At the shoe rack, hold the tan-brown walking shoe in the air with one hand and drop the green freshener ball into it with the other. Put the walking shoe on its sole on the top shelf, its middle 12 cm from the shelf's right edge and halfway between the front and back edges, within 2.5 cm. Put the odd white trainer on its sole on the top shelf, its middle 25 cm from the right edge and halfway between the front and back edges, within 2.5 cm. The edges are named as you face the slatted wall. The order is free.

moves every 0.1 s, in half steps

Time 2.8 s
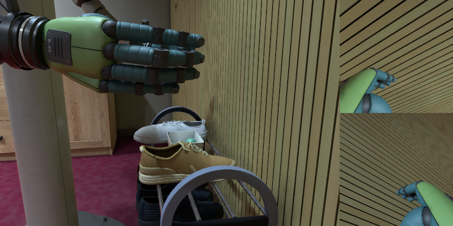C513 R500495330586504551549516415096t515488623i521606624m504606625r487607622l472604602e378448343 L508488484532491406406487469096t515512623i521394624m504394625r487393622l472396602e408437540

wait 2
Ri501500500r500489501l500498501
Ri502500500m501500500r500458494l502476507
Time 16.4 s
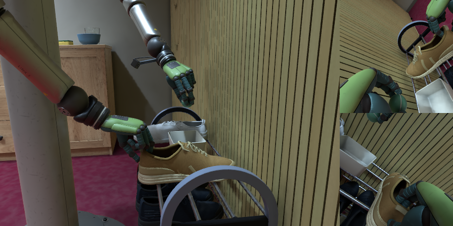C513 R480564408529596504595471512008t515535624i524561625m506554625r490540565l479539559e408458366 L512533458535594496466516593031t515474625i522429628m504427632r491467567l480467562e456435537

Rt502520493m499491495r500500497l501501497 L469456466475504510500
Rt502521492i499492498m499489494r500500497l501500497 L460462458475504510500
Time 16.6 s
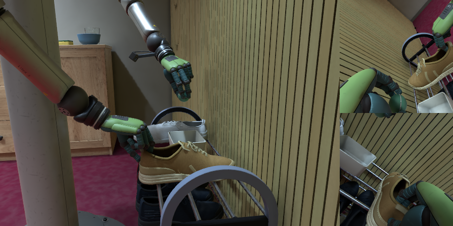C513 R480564408529596504595471511006t516536624i523559625m507555625r490540564l479539557e408458366 L509528454531594487467524591031t515474625i522429628m504427632r491467567l480467562e453435539

R499492501t502523490i499491497m498487492r500500497 L454470452476504511500
R497482500t503526489i498490497m498486492r500500497l500500498 L450478448478506509500
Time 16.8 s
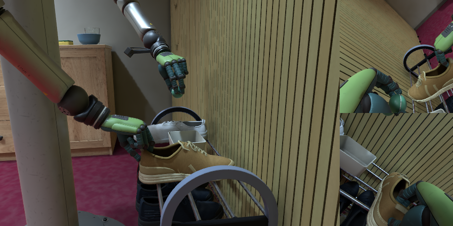C513 R480563408528596504595471511005t515537624i523558624m506555625r490540562l479539555e407458365 L503525449526594478467530590031t515474625i522429628m504427632r491467567l480467562e449436539

R493462502498500496500i499491497m499485492r500500497l500500498 L451484447479504508500
R489442503500500492500i499492497m502485491l500500498 L450488448479504508500
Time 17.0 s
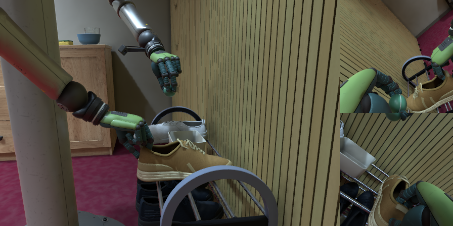C513 R480560408529596503595471512004t514537624i522558624m504555625r490540560l479539554e404457363 L498523443523593470468536588031t515474625i522429628m504427632r491467567l480467562e444439537

R479430508502500486500r500501497l500501498e445490460 L456490454482504508500
R471426511503500479500 L464492462486502506500
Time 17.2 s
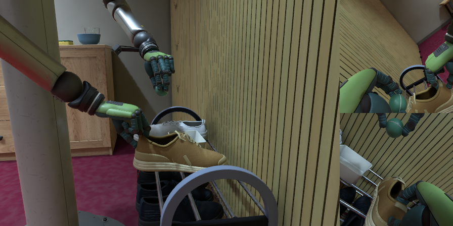C513 R478553409533594504594467512004t516538624i523558624m510555625r490540558l479540553e397456359 L492522437520591463468541585031t515474625i522429628m504427632r491467567l480467562e440441535

R472436512503500479500 L475494471489502503500
R479458508504500484500m495483490r499501499l500501499 L481496482493502502500
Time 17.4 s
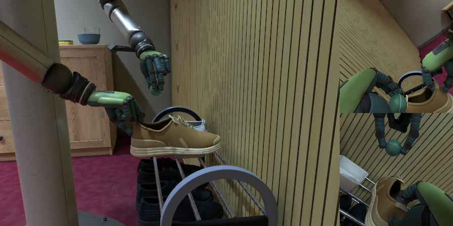C513 R475545410540592505591460511003t515538624i523557624m510556625r490541557l479540552e392455356 L489521434518590459468544584031t515474625i522429628m504427632r491467567l480467562e437443534

R490478505501500490500 L491498492
R496492502 L497498494499500501500
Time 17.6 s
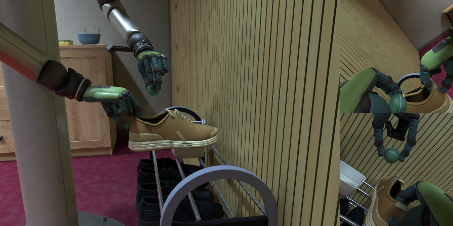C513 R474543411542591505590458511004t515538624i523557624m508556626r490541557l479541552e390455355 L488521433517589458468545583031t515474625i522429628m504427632r491467567l480467562e436443533

Ri499493497r500501499l500501499
hold
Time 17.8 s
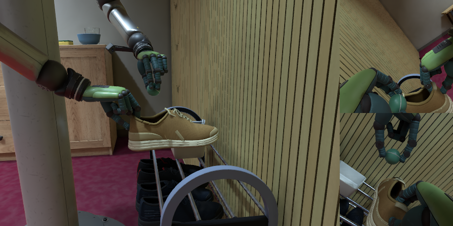C513 R473543411543590505590457511004t515538624i523558624m507556626r490542557l478541551e390455355 L488521433517589458468545583031t515474625i522429628m504427632r491467567l480467562e436443533

hold
hold
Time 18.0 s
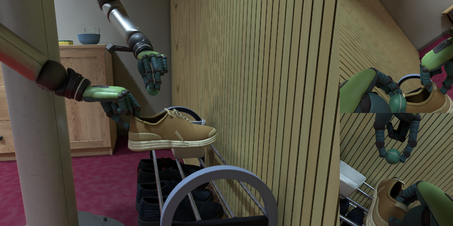C513 R473543411543590505590457511004t514538624i523558624m507556626r490542556l478542551e390455355 L488521433517589458468545583031t515474625i522429628m504427632r491467567l480467562e436443533

hold
L501500501
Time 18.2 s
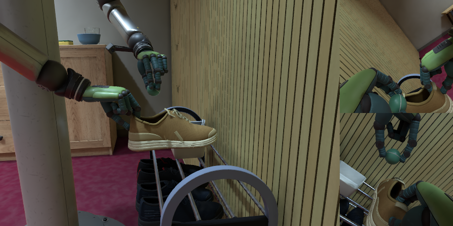C513 R473543411543590505590457511004t515539624i523558624m507556626r490542556l478542551e390455355 L488521433517589458468545583031t515474625i522429628m504427632r491467567l480467562e436443533

hold
hold
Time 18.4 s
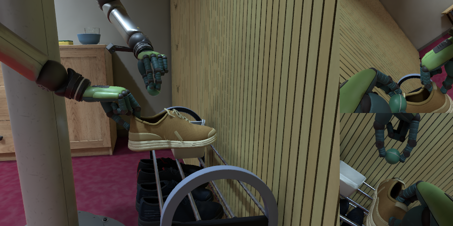C513 R473543411543590505590457511003t515539623i523558624m507556626r490542556l478542551e390455355 L488521433517589458468545583031t515474625i522429628m504427632r491467567l480467562e436443533

L501502487
L500504470500498500500
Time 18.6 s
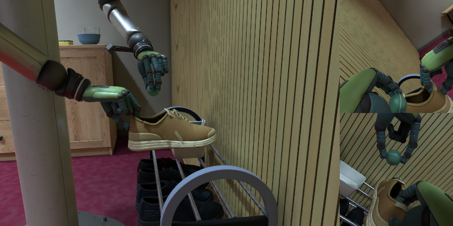C513 R473543411543590505590457511003t515539623i523558624m507556626r490542556l478542551e390455355 L488521432517589458468545583031t515474625i522429628m504427632r491467567l480467562e437444533

L501510449499496501500
Rt505524489i500493498m498482489r500501500 L499516436500496503500
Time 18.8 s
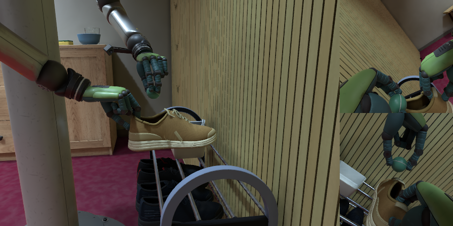C513 R473543411543590505590457511003t515539623i523558624m507556626r490542556l478542551e390455355 L488522427517589458467546583031t515474625i522429628m504427632r491467567l480467562e437446529

L499524436500496503500
L501530449499496501500
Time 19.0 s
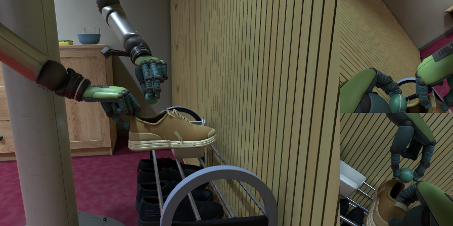C513 R474543411543590505590457511004t515539623i523558624m506556626r490543556l478542551e390455355 L488525419517589458465545582031t515474625i522429628m504427632r491467567l480467562e439449523

L500528467
L499522483
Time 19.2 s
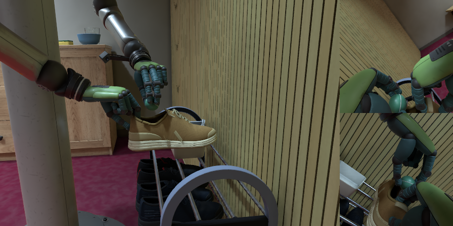C513 R474543411543590505590457511004t515539623i523558624m506556625r490543556l478542551e390455355 L488528415517589458464546581031t515474625i522429628m504427632r491467567l480467562e437451518

L500512494
hold
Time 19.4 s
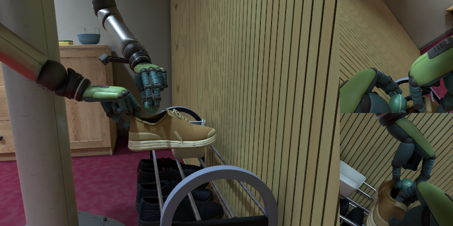C513 R473543411543590505590457511004t515539623i523558624m506556625r490543556l478542551e390455355 L488529415517589458464545581031t515474625i522429628m504427632r491467567l480467562e436452516

hold
Lt501509500i500493500m500496500
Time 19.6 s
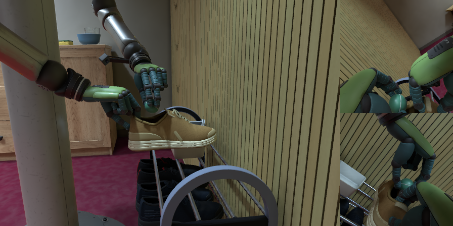C513 R473543411543590505590457511004t515539623i523558624m506556625r490543556l478542551e390455355 L488529415517589458464545581031t515474625i522429628m504427632r491467567l480467562e436452516

Lt501517499i499494499m500494498
Lt502518499m500494499
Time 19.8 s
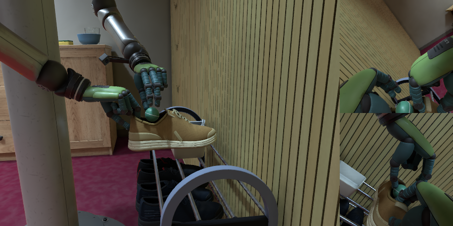C513 R473543411543590505590457511004t515539623i523558624m506556625r490543556l478542551e390455355 L488529415517589458464545581046t516484624i521424627m504423631r491467567l480467562e436452516

Lt500509499i500495499m500494498
Lt499498500i500495499m500494498
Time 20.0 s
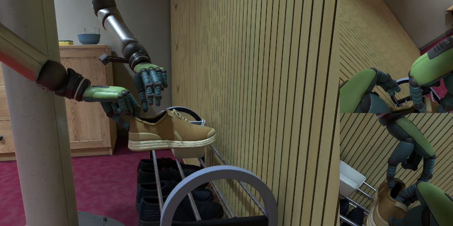C513 R473543411543590505590457511004t515539623i523558624m506556625r490543556l478542551e390455355 L488529415517589458464545581054t516490624i521422627m504420630r491467567l480467562e436452516

Lt499493501m500495498
Lm500497498
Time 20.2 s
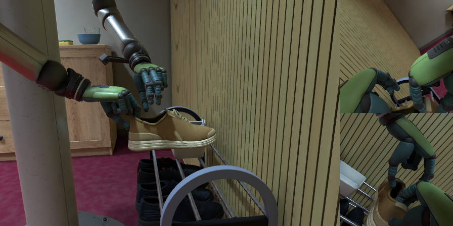C513 R473543411543590505590457511004t515539623i523558624m506556625r490543556l478542551e390455355 L488529415517589458464545581053t515485624i521419626m504416628r491467567l480467562e436452516

Lm500500498
Lm500501498
Li500500499m500502498
hold
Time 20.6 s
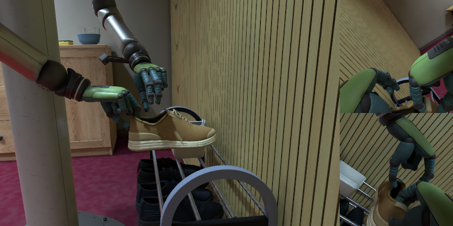C513 R473543411543590505590457511004t515539623i523558624m506556625r490543556l478542551e390455355 L488529415517589458464545581050t515483625i521419625m504418626r491467567l480467562e436452516

Lm500501499
L500500503t500505500i500499500r499497519l501499514
Rt506524489m499481489 L499494510501500499500t500511500i500494500m500494500r497461552l497484540
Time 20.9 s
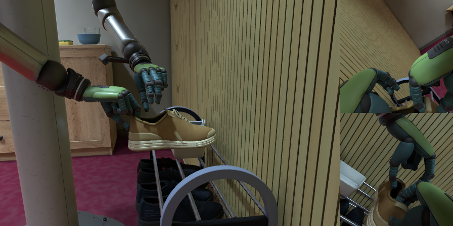C513 R473543411543590505590457511004t515539623i523558624m506556625r490543556l478542551e390455355 L488529415517589458464545581051t515484625i521418625m504418625r490467571l481467565e436452516

R501498499 L497486521504502498500t500513499i500491500m500491500r496450550l493453545
R504500493501500499500 L495478541510502495500r498455529l490446529
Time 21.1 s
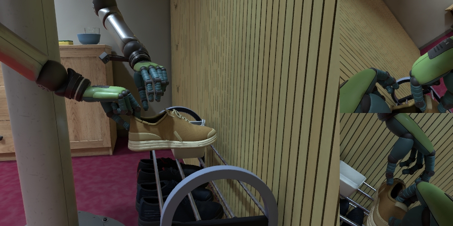C513 R474543411543590505590457511004t515539623i523558624m505556625r490543556l478542551e390455355 L488528417517590459465544582064t515492625i521413625m504413625r488439616l477451602e437451519

R506506484 L495474561512504492500t500504500r500479505l495463508
R512512473503500500500 L499482581518506489500m500499500r500486501l500483498
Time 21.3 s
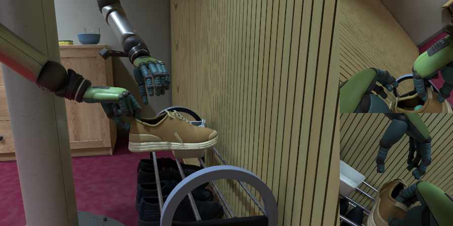C513 R474544409542590505590457511004t515538623i523558624m505555625r490543556l478542551e391455354 L487525424520591463467541585072t515496624i521410625m504410625r488419621l472416610e439447527

R520518464504502498500 L504498590525508488500
R525524449506502500500i499493498m500483490 L508516592529510486500l500495498
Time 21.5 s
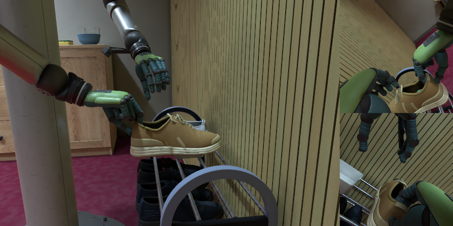C513 R476545406542591506590458510004t515538623i523558624m505555625r490543556l478542551e393455353 L488524431522592469470537588072t515497625i521410625m504409625r487413622l473412610e443441534

R527528441506502500500 L512530590529510483500
R529536439506502500500 L514538591529510483500e522470529
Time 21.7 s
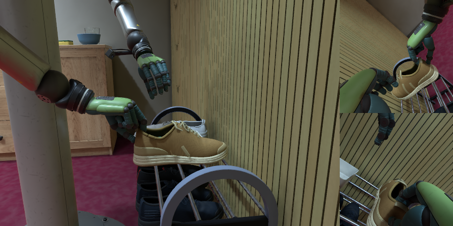C513 R479549399541591508590458508004t516539623i523559625m507555625r490543556l478542551e397454350 L490528444529594481477527594072t515496625i521410625m504409625r487409622l473411609e446437539

R526540448504502501500m498482488 L512538587529510486500e524472524
R522542458504502501500 L516538588530510485500e519476520
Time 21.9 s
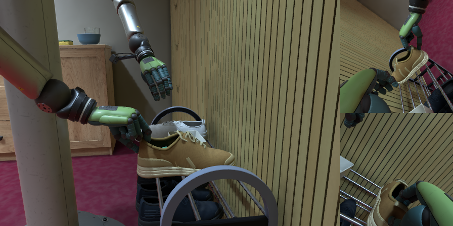C513 R482554393541591510591459507004t516539623i523559625m507555625r490543556l478542551e402454349 L492532454534594489482518597072t515496625i521410625m504409625r487409622l473411609e448434541

R516538474 L511538589530512485500e511480518
R509530490 L514538589529510483500e506484514
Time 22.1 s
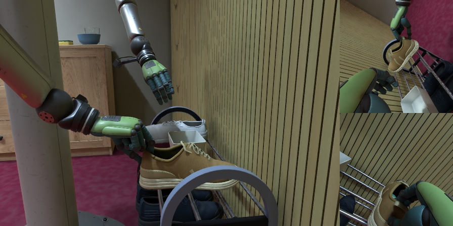C513 R484558390540591511591459506003t517539623i523559625m507554625r490543556l478542551e408455351 L493536464539592499487507599072t515496625i521410625m504409625r487409622l473411609e449432543

R504524496 L514538586529510483500e502490510
R501518499 L512534579526508486500e499494507
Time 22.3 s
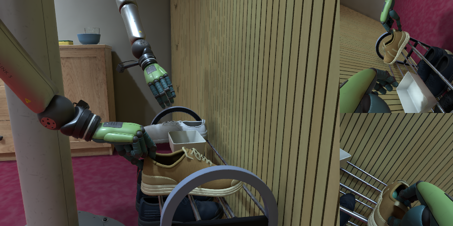C513 R484561389540591511591459506003t517539623i523559625m507554625r490543556l478542551e411455354 L495540474545589507490497600072t515496625i521410625m504409625r487409622l473411609e449431544

R503514500 L507530566522508488500e496498504
L506522549517506491500e496500502
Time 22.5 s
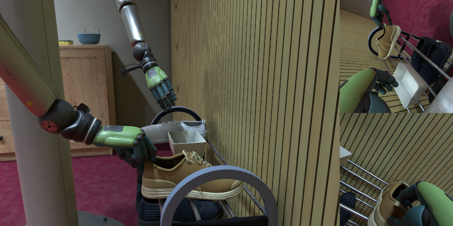C513 R484563389540591511591459506003t517539623i523559625m507554624r490543556l478542551e413456356 L497543482550586513493489599072t515496625i521410625m504409625r487409622l473411609e449431545

L506514532511502494500
R499498499t503524489m498483490 L502508515
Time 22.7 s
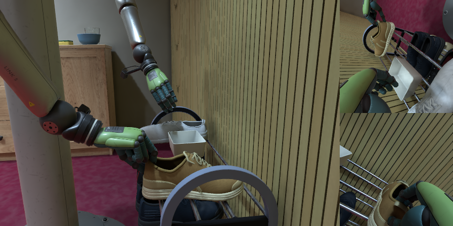C513 R485563389540591511591459506003t517539623i523559625m507554625r490543556l478542551e413456357 L497545486552584516494485599072t515496625i521410625m504409625r487409622l473411609e448431545

hold
hold
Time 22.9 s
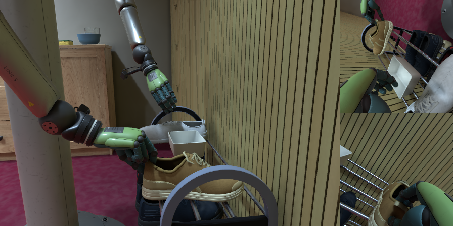C513 R484564389540591511591460506003t516539623i523559625m506554625r490543556l478542551e413456357 L497545486552584516494485599072t515496625i521410625m504409625r487409622l473411609e448431545

hold
R500496500 L503508500
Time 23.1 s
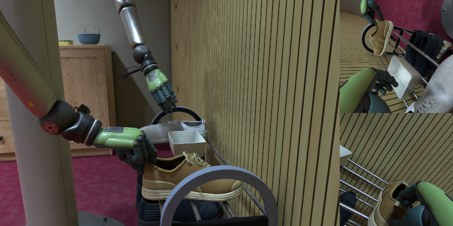C513 R484564389540591511591460506004t516539623i523559625m506555625r490543556l478542551e413456357 L497545486552584516494485599072t515496625i521410625m504409625r487409622l473411609e448431545

R500494500 L507518501
R500492500 L509528502
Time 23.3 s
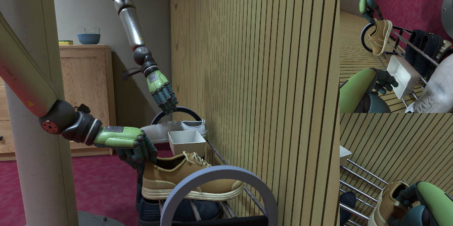C513 R484563389540591511591460506003t516539623i523559625m506555625r490543556l478542551e413456356 L498547486552584516494485599072t515496625i521410625m504409625r487409622l473411609e446433543

R500490500 L513534501
R500488503 L513538504500498500500
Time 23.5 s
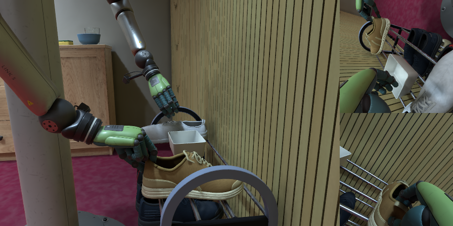C513 R484562389540591510591460506003t516539623i523559625m506555625r490543556l478542551e412456355 L500550486552584516494485599072t515496625i521410625m504409625r487409622l473411609e441438540

R499490501500498497500 L509544511501496499500
R499490504500496497500 L504546517
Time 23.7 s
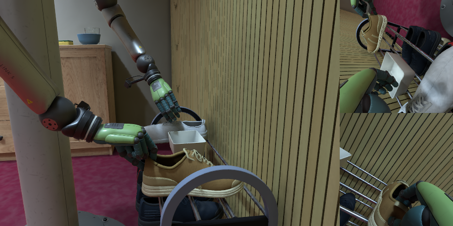C513 R484561389540591511591459506003t516539623i523559625m506555625r490543556l478542551e411455354 L500555487552584517492485599072t515496625i521410625m504409625r487409622l473411609e431445532

R499492504500494497500t502524489m499483490 L507540510500498500500
R499496507500494497500 L509534505
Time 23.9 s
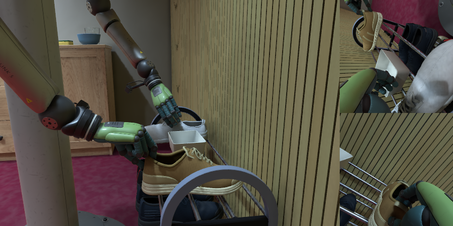C513 R484561390540591511591459508003t516539623i523559625m506554625r490543556l478542551e411455353 L501559489552584517492485598072t515496625i521410625m504409625r487409622l473411609e428449525

R499502507501494499500 L507528504
R502506507501494499500 L504522504
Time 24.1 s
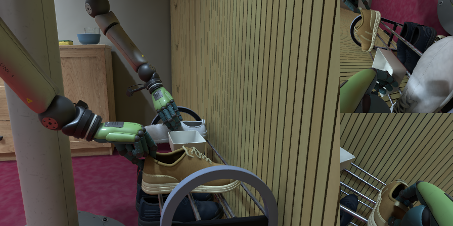C513 R484561391539591513591459510003t516539623i523559625m507555625r490543556l478542551e411455353 L502563489552584517492485598072t515496625i521410625m504409625r487409622l473411609e428451520

R502508504500496497500 L503520503
R500508503 L503520503
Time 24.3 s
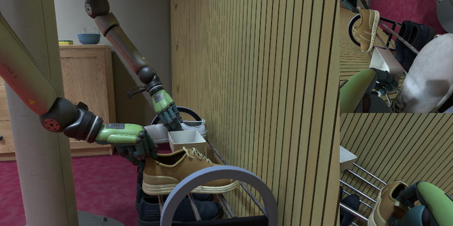C513 R485562391539591513591459512003t515539623i523559625m507555625r490543556l478542551e413455354 L502566489552584517492485598072t515496625i521410625m504409625r487409622l473411609e429452517

R500506500 L503520503
R500504500 L501520501
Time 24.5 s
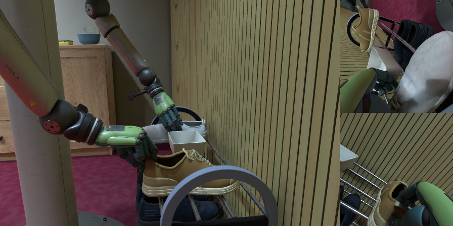C513 R484563391539591513591459512004t515539623i523559625m507555625r490543556l478542551e414455356 L502568490552584517492485598072t515496625i521410625m504409625r487409622l473411609e430453513

R500502500 L501512501
L501504501
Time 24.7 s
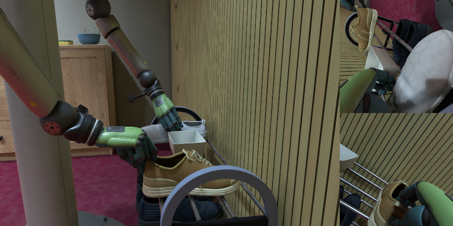C513 R484564391539591513591459512003t515539623i523559625m507555625r490543556l478542551e414456357 L502569490552584517492485598072t515496625i521410625m504409625r487409622l473411609e432454511

R500498500
hold
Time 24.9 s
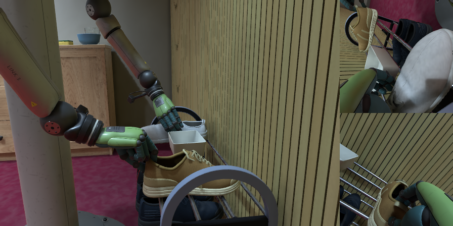C513 R484564391539591513591459512003t515539623i523559625m507555625r490543556l478542551e415456357 L502569490552584517492485598072t515496625i521410625m504409625r487409622l473411609e432454511

R500500500500500500500t502522491i500493498m498484491 Li500502500m500501500r500501500l500499500
Rt501510496i500497499m499493496 Lt500496500i500506500m500505500r500504500l500503500
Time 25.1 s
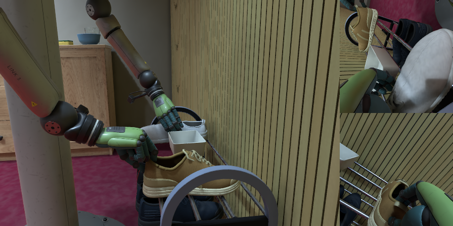C513 R484564392539591513591460512003t516539623i523559625m507555625r490543556l478542551e415456357 L502569490552584517492485598072t515496625i521410625m504410625r487409622l473411609e432454511

Rt500499500i500501500m499500500 Li500506500
Rm499501500 Li500501500m500505500r500505500l500503500
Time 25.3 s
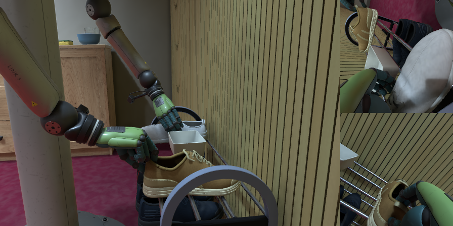C513 R485564391539591513591460512005t516537623i523560625m507555625r490543556l478542551e415456357 L502569490552584517492485598067t515495625i521412625m504413625r487412622l473414610e432454511

Rt499499500i500502500m500502500 Lt500501500m500505500r500505500l499504500
Rt499499500i500503500 Lm500505500r500505500
